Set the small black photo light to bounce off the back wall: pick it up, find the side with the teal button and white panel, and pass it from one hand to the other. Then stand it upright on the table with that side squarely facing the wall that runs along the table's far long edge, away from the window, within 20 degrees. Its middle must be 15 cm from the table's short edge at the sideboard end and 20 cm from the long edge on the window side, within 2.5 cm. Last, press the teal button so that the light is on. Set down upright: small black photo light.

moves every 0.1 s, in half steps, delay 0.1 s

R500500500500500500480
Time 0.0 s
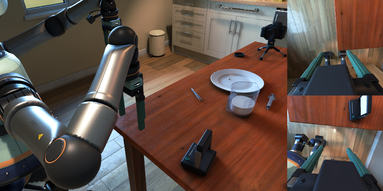C532 R491601375500600500565500424080e474569311 L471587470500600500566500425080e408558488

R500500500500514500500
R500500500500538500500
R500500500500566500500 L500502498500502500500e498490500
R500500500500590500500 L500502498502504502500e494490498
R500500500500604500500 L498500498502504502500e498488496
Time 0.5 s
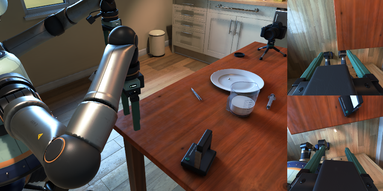C532 R491601374500600500525500403060e474568311 L471587470500600500565500424080e408556487

R500500500500608500500 L500502496502506502500e500490494
R500500500500610500500 L500504498504506502500e500490494
R500500500500610500500 L500504496504508504500
R500500500500610500500 L498502494504510504500
R500500500500610500500 L498504494504510504500e502490490
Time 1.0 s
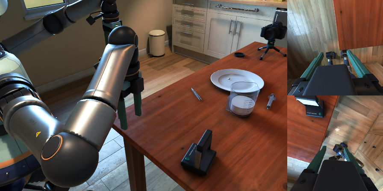C532 R491601374499600500430499428060e473567311 L470588469497600504559505420080e408554485

R500500500500600500500e490484494 L500504494506512504500
R500500500500588500500e478462491 L500504494506512504500
R508500500502568500500e474450493 L498506494506512504500e502490488
R520502501502546498500e480458499 L498506496506512504500
R542508500500534498500e496472508 L500504494506512504500
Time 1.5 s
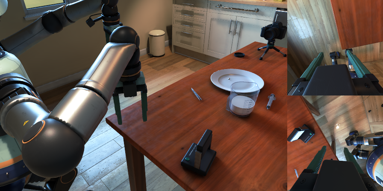C532 R493601375500600500400500492060e468557309 L470589467494599510550511414080e409552482

R566514501500532500500 L500504494506512504500e501490486
R584518501500532500500 L500506496508512504500
R596518502500530500500 L500504494508510502500e500488488
R602520502500530498500 L500504494506510502500
R606522502500532498500 L500504496504510502500e500488492
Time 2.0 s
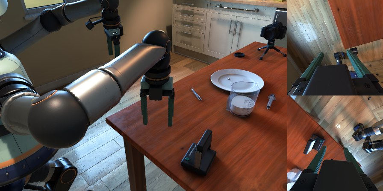C532 R516606375499600500403499522060e473549319 L470591466493598517540518410080e409549479

R604524502500532498500 L500504496504508504500
R602528504502530498500 L500502496504506502500
R590534503502528498500 L500502498502506502500e498492492
R578542503500526498500 L500502498502504500500e498488494
R554538502500520498500 L500500498502504500500e500490494
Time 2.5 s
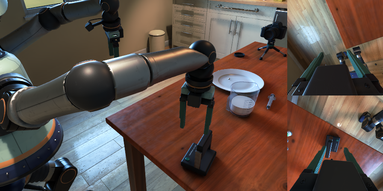C532 R541615375499600500413499549060e483547335 L470591465492598520534522409080e409547477

R532530501500514498500
R514518499502508498500 L500500500
R504508502
hold
hold
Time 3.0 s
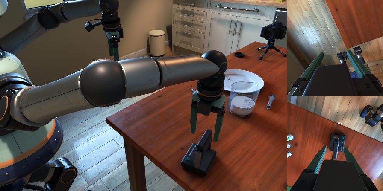C532 R545620376500600500416500555060e485549338 L470591465493598521533522408080e409546477

hold
R498508498
R496520496
R494540496
R492554496
R494562496
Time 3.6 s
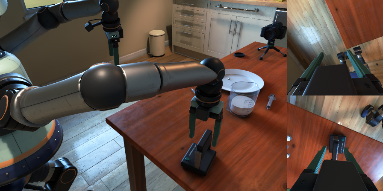C532 R544627375500600500416500555060e486551337 L470592465493598521533522408080e409546477

R496560498500500500480
R498546498
R500528500500500500460
R500514500500500498460
R500506500500500498464
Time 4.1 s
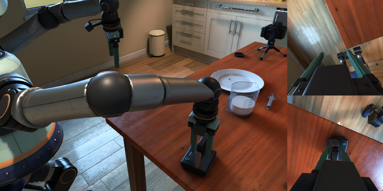C532 R543638375500600500416500555027e487554337 L470592465493598521533522408080e409546477

hold
hold
R500492500500498500500 L500502498502504502500
R500482502500494502500 L500504496506508502500
R500470504500484500500 L500506492510516504500
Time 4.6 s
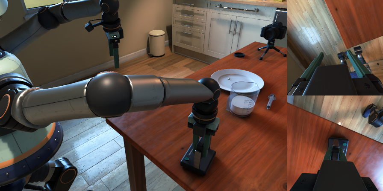C532 R543637375500600500415500553020e487554337 L470592464492597523530524408080e409547476

R498462504500476500500 L500508488514524503500
R496458506502470500500 L501510486516528503500
R494460510502466500500 L501512484518530503500
R490466512500462500500 L501512484520532501500
R487472517500462500500 L503512484520532501500
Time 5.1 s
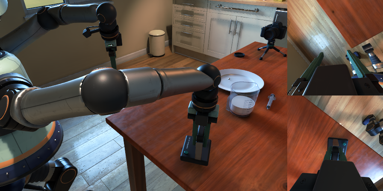C532 R542627377500600500404500527020e486551336 L470595461498592539505539408080e410546472

R483474521500462500500 L503512484520532499500
R483478525502462500500 L503512484520532497500
R481482525502462500500 L505510486518532497500e496486492
R481484525500462500500 L505512484518532497500
R481486527500462500500 L505512482518532495500
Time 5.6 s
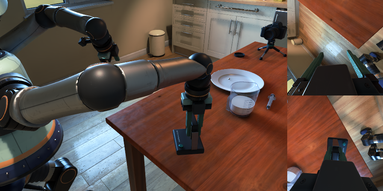C532 R537622383500600500400500491020e485549336 L472598456514583554479556420080e409543470

R479490529502462500500 L505510482518530493500
R477494531502462500500e502502502 L507510482518532493500
R479494529500464500500e502502504 L507510480518532491500
R479496529500462500500 L507510480516532489500
R479496529500462500500 L505510480516532489500
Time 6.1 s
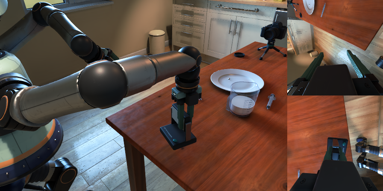C532 R532621391500600500410500456020e485548338 L474601451537571559462570439080e408541469

R477496529500462502500 L505510480516530489500
R477496529502462502500 L507510480516530487500
R479496529502462500500 L509510478514532487500
R479494529500462500500 L509510476512534488500e492488498
R479496529500462500500 L507510478511532486500
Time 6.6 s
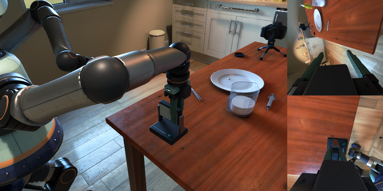C532 R526620398500600500432500427020e485547341 L476603445562558554456582462080e407539468

R477496529500462500500 L507510476511532484500
R477496529500462500500 L507512476511532484500
R479496529500462502500 L507510476509532484500
R479496529500462502500 L509510476507532484500
R479496529500462500500 L509512476507532484500e507516514
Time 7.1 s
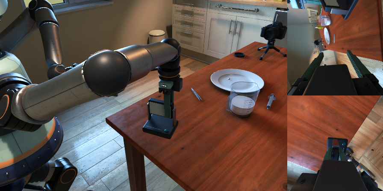C532 R520620406500600500462500407020e486546345 L478606438583541537462591484080e406538468

R477496529500462500500 L507512474505532482500e513530524
R477496527500464502500 L509510474505532482500e513538534
R479494529500464502500 L511510474503532480500e514550542
R479496529500462500500 L511510476503532480500e512556546
R477496529500462500500 L509512474501532480500e508552546
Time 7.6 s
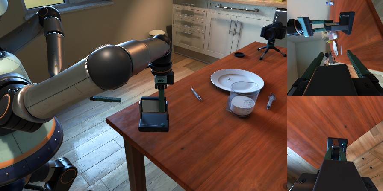C532 R514619414500600500497500400020e487545349 L481609431596524511476597497080e410550478

R477496529500462500500 L511510474499532480500e504554544
R479496529500462502500 L511512476499534480500e500548540
R479496529500462502500 L513512481499534480500e497536530
R481496525500466500500 L513510483497530482500
R481496523500470500500 L511508484497526484500
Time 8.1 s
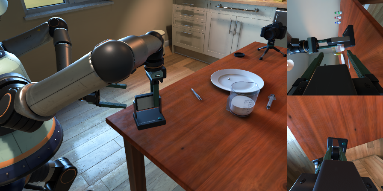C532 R508618421500600500532500405020e488544354 L484613425598506482494600501080e410561487

R487496517500478500500 L508506490498520488500
R490496510500486502500 L504504494498514494500e495520516
R496496504500492502500
hold
R500498500 L500498500500500498500
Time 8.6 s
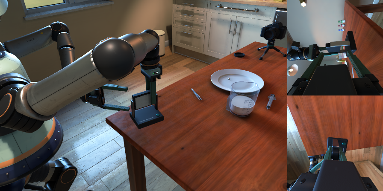C532 R506618424499600500544500410019e488545356 L485614424596501472499600500080e409565490

hold
hold
L508498496500498500500
L520496491
L535492485500496500500e508522496
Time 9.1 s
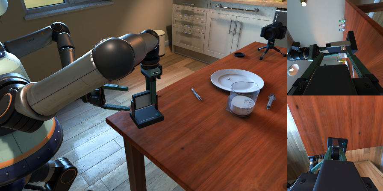C532 R506618424499600500543500410019e488545356 L487613423596500473500600500080e410566489

L549490482500494500500e512526490
L557494482e513530485
L555496482e512534488
L542498488e508526492
L526498493500500500460
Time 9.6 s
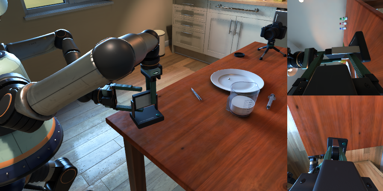C532 R506618424499600500543500410019e488545356 L501612419597500475500600500080e413574486

L514498495500500500460
L506500498500500500460
L502500500500500500460
L502498500500500500460
L500498500500500500490
